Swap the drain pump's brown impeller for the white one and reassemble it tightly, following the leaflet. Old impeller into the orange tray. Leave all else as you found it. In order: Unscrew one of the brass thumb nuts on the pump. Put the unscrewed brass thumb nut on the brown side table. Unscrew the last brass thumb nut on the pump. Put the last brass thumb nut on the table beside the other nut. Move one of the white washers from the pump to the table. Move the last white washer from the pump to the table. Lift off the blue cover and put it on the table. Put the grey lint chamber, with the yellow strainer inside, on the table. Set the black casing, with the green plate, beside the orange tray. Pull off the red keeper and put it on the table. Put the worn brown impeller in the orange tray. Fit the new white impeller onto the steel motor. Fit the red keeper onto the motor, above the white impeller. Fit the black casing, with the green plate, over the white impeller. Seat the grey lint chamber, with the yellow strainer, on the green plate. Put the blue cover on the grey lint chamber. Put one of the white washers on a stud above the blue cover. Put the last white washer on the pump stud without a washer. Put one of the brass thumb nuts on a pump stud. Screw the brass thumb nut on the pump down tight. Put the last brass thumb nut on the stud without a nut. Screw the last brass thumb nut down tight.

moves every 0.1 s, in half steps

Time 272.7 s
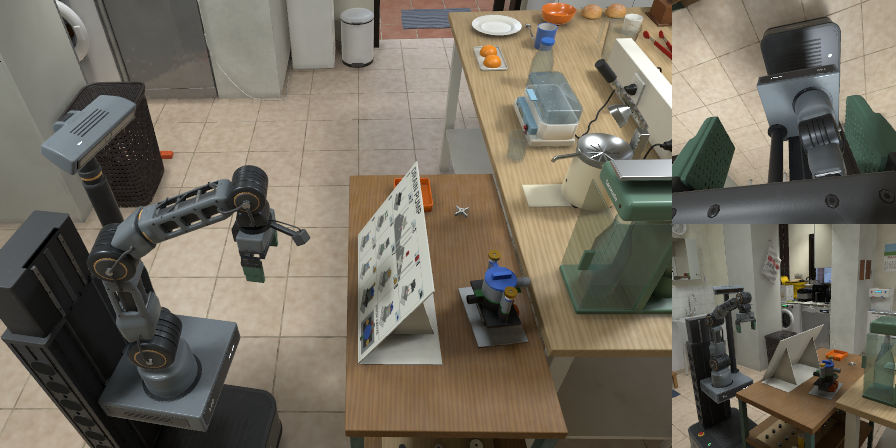C544 R452710442499600500482500402094e376699441

hold
R500498500
R500492500e500492500
R500482500e500482500
R500474500e498472499
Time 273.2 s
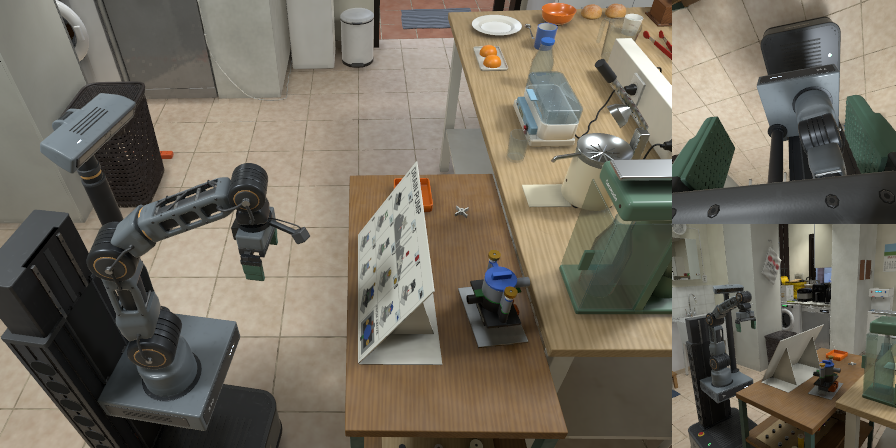C544 R452708442499600500483500402094e377697441

R500468500e498466499
R500460500e500460500
R500452500e503458499
R500448500e504458500
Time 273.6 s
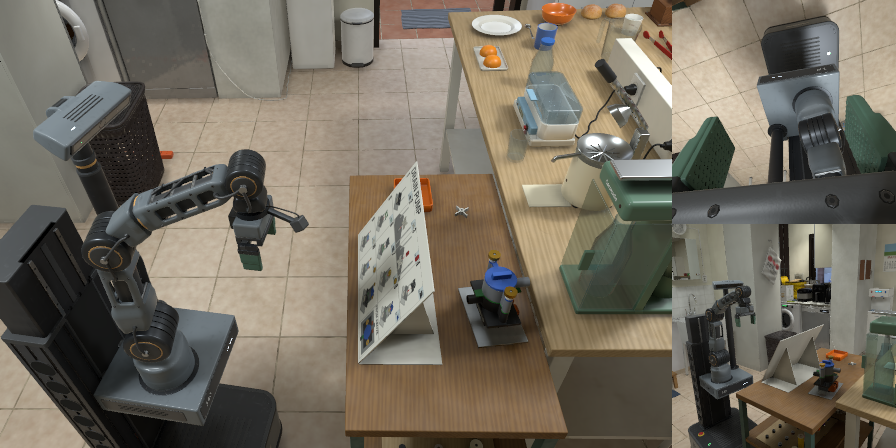C544 R452700442499600500483500402094e377689441

R500450500e504458500
R500456500e502458501
R500460500e500458500
R500458500e500458500
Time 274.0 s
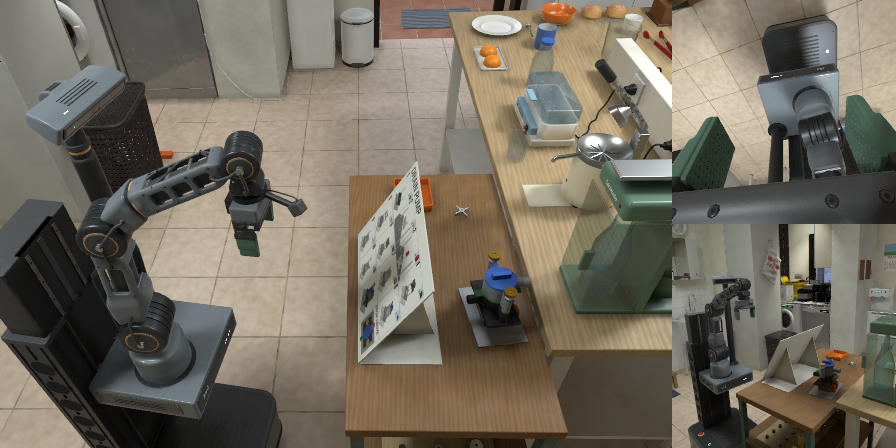C544 R452691442499600500483500402094e377680441

R500460500e498458499
R500458500e500458500
R500460500e500458500
R500458500e500458500
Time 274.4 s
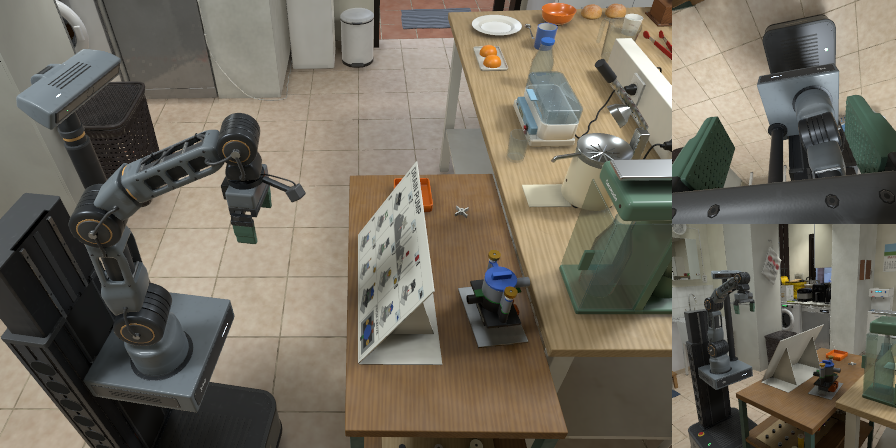C544 R452681442499600500483500402094e377671441

R500458500e500458500
R500460500e500458500
R501458498e500458500
R501458498e500458500
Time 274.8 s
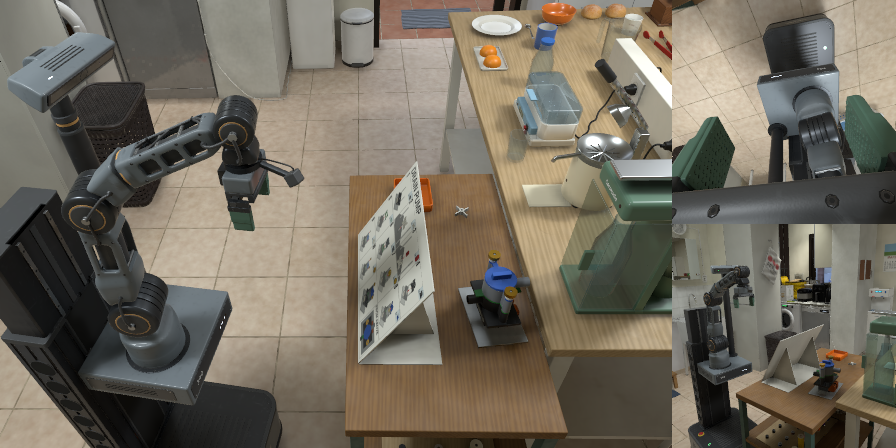C544 R452673442499600500483500402094e377662441

R500458500e500458500
R500458500e500458500
R500456500e500458500
R500458500e500458500
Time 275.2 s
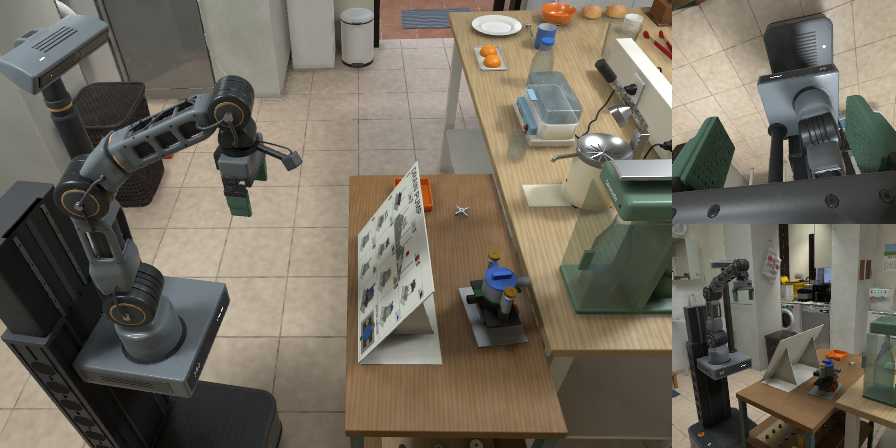C544 R452663442499600500483500402094e378653441

R500458500e500458500
R500458500e500458500
R500460500e498458499
R500458500e500458500
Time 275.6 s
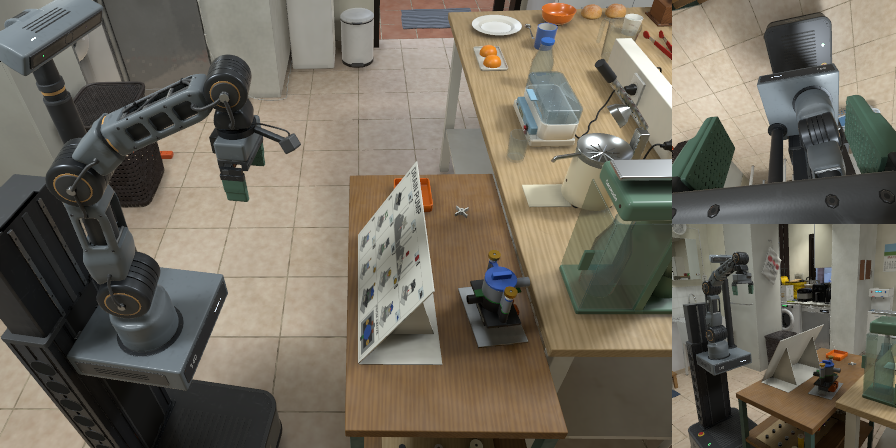C544 R452654442499600500483500402094e378644441

R500460500e498458499
R500458500e500458500
R500458500e500458500
R500458500e500458500
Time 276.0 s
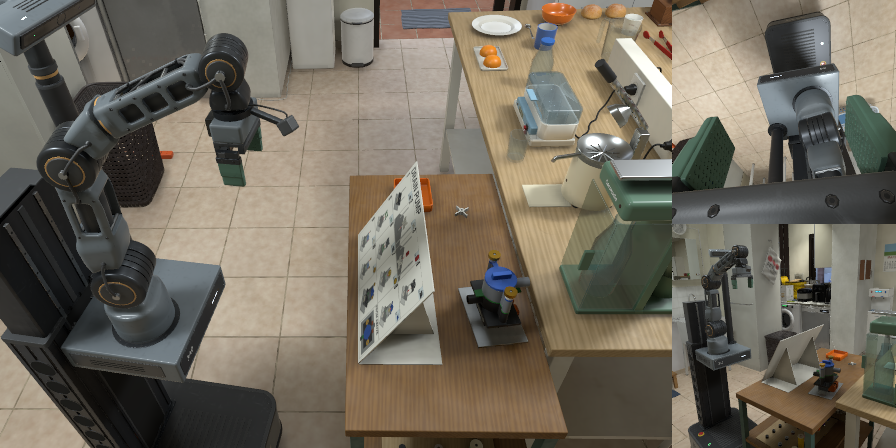C544 R452646442499600500483500402094e377635441

R500460500e497458501
R500466500e496458500
R500472500e493460500
R500480500e496474500
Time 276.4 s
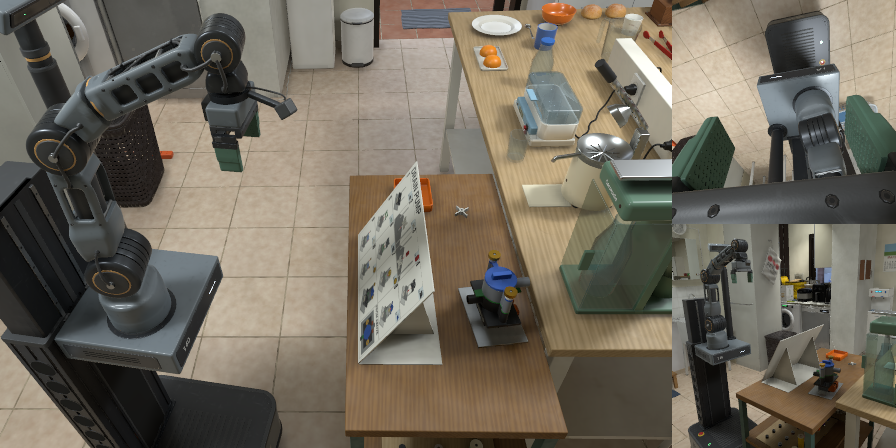C544 R452638442499600500483500402094e377626441

Re498488499
hold
hold
hold
B500500502
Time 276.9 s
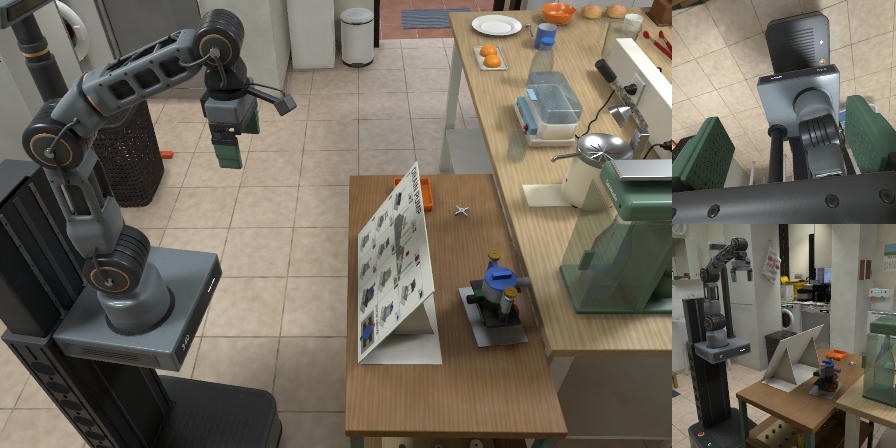C544 R452637442499600500483500402094e376625441

B500500506
B500500514
B500500521
B500500528
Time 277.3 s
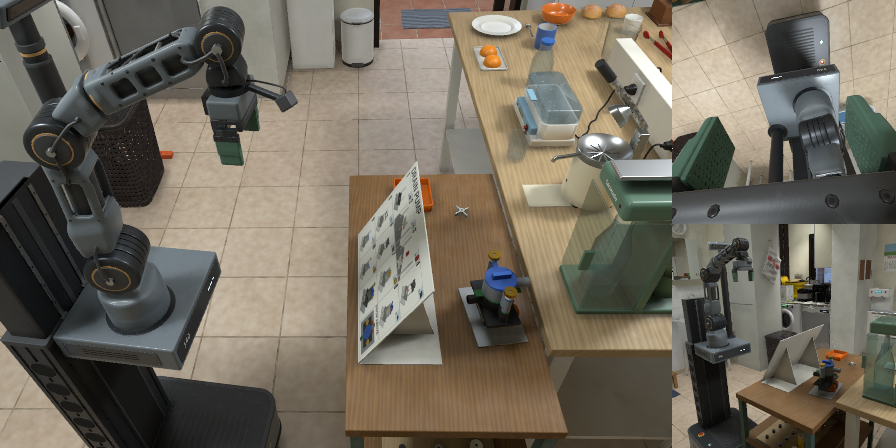C544 R452637445499600500486500401094e376625441

B500500534
B500500540
B500500546
B500500552
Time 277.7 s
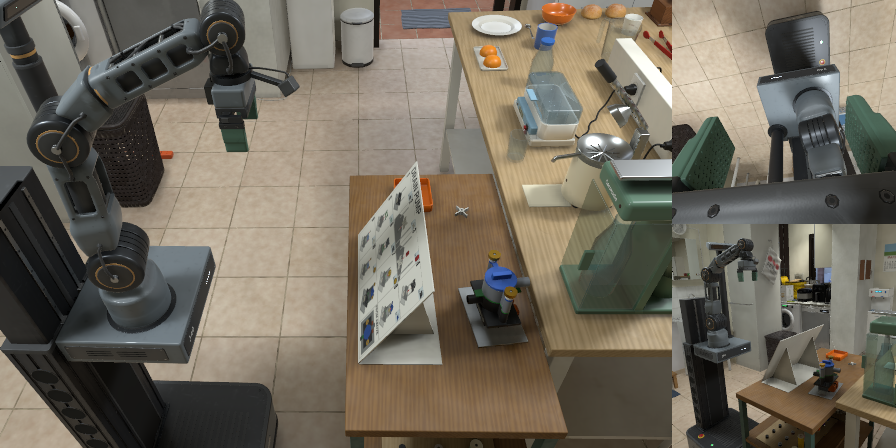C544 R451637456499600500497500400094e377625443

B500500558
R499498502 B500500562
B500500567
B500500570
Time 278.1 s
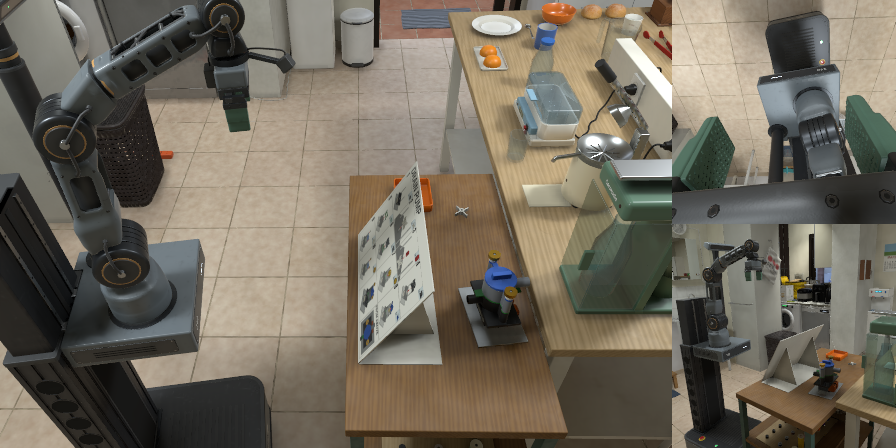C544 R448637472499600500515500401094e376625446

B500500575
B500500578
B500500581
R500500500 B500500583
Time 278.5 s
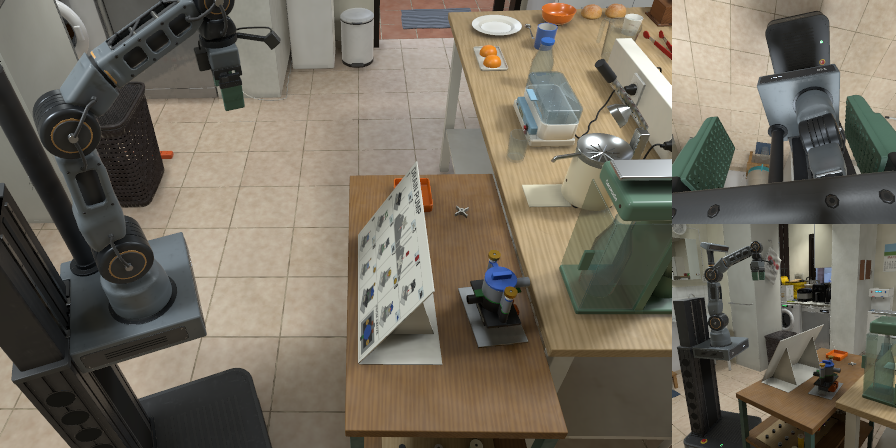C544 R439637491499600499537500407094e375625450

B500500586
B500500588
B500500588
B500500588
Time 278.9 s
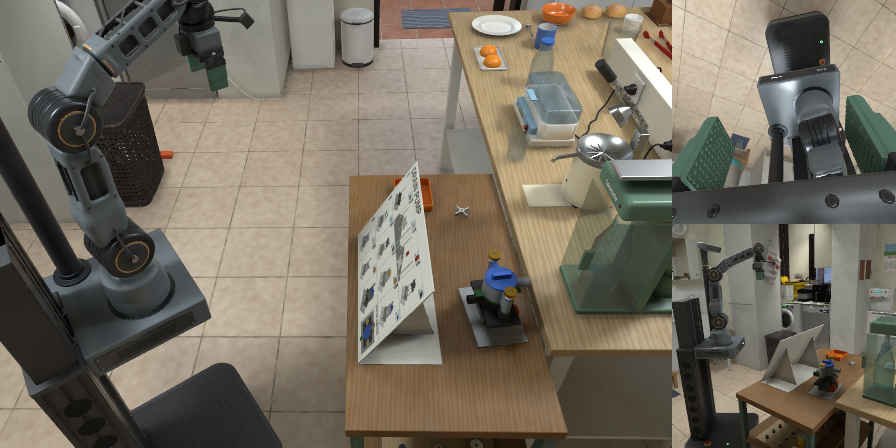C544 R424637509499600499559500419094e373625453

B500500588
B500500587
B500500586
B500500584
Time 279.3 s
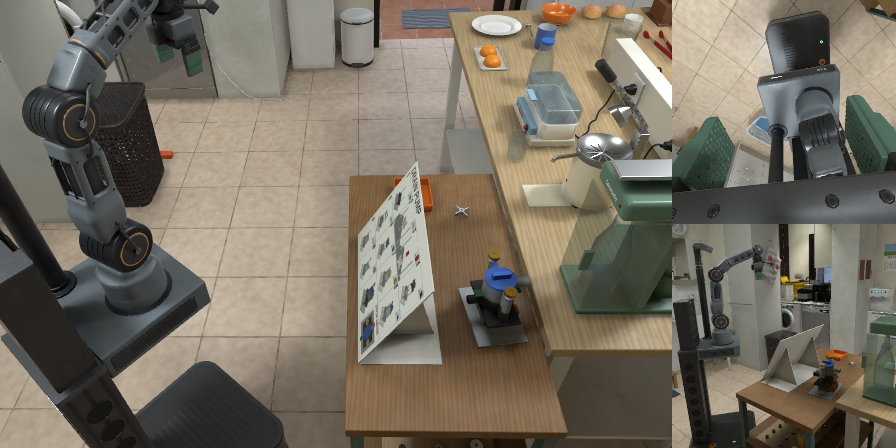C544 R406637523500600499578500437094e371625456

B500500581
B500500578
B500500575
B500500570
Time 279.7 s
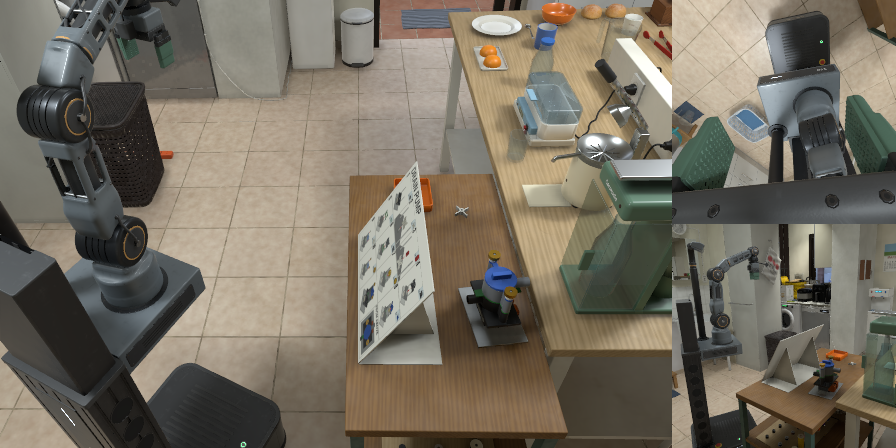C544 R386637531500600499590500457094e367625458

B500500566
B500500561
B500500556
B500500551
